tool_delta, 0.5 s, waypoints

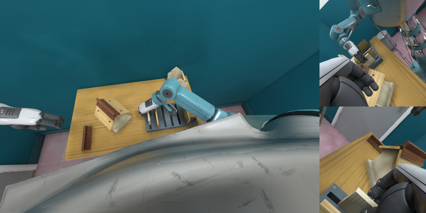R -60 563 224, 0 100 0, -99 0 -16, 7, tips 15 35 125, 21 58 126, 4 58 126. L -409 413 117, 0 100 0, -98 0 -19, 38, tips 15 -20 124, 21 -73 125, 4 -73 125. Base. Camera 651, 0 90 44, 100 0 0

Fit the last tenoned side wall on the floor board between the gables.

R499500442500500499493t502518493i499490496m501495497 L500500500500500500501t500500500i500500500m500500500 B500500500
